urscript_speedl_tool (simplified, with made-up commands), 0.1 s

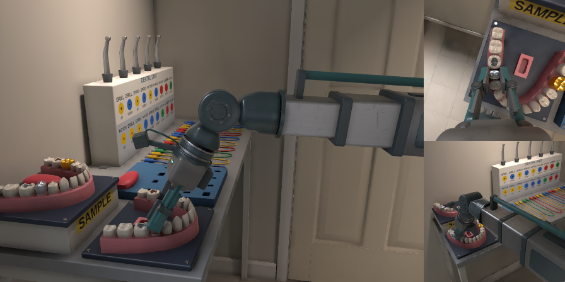R -103 321 564, -50 86 -8, -16 0 99, 20. Base. Camera 1241, 0 30 96, 100 1 0

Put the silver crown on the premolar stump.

speedl(in_tool([0.000, 0.000, 0.000, 0.00, 0.00, 0.00]), a=5)
rq_move(205)
set_base([0.000, 0.000, 0.00])
